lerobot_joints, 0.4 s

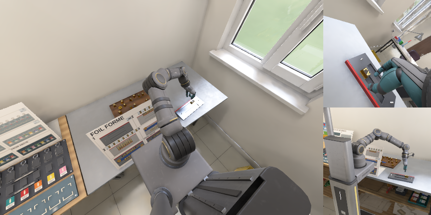R joints 7 71 -55 80 21 68 108, 317 -359 73, -1 1 -100, -96 -29 1, 13, tips 12 21 105, 13 58 106, 6 36 59. Torso joints 587. Base. Head -34 58. Camera -3 118 766, 44 -30 -84, -57 -82 0
{"j1.pos": 6.8, "j2.pos": 71.1, "j3.pos": -54.9, "j4.pos": 79.9, "j5.pos": 20.9, "j6.pos": 68.2, "j7.pos": 107.9, "grip.pos": 16, "thumb_x.pos": 12.0, "thumb_y.pos": 21.2, "thumb_z.pos": 104.6, "index_x.pos": 13.0, "index_y.pos": 57.5, "index_z.pos": 105.9, "middle_x.pos": 5.7, "middle_y.pos": 36.2, "middle_z.pos": 58.6, "t1.pos": 587.5, "forward.pos": 0.0, "left.pos": 0.0, "turn_left.pos": 0.0, "pan.pos": -34.5, "tilt.pos": 57.6}

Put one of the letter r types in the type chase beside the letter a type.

{"j1.pos": -15.6, "j2.pos": 59.5, "j3.pos": -57.4, "j4.pos": 90.5, "j5.pos": 11.7, "j6.pos": 55.1, "j7.pos": 90.9, "grip.pos": 16, "thumb_x.pos": 13.0, "thumb_y.pos": 21.0, "thumb_z.pos": 104.7, "index_x.pos": 13.0, "index_y.pos": 57.1, "index_z.pos": 104.9, "middle_x.pos": 5.7, "middle_y.pos": 36.3, "middle_z.pos": 61.2, "t1.pos": 587.9, "forward.pos": 0.0, "left.pos": 0.0, "turn_left.pos": 0.0, "pan.pos": -34.4, "tilt.pos": 57.5}
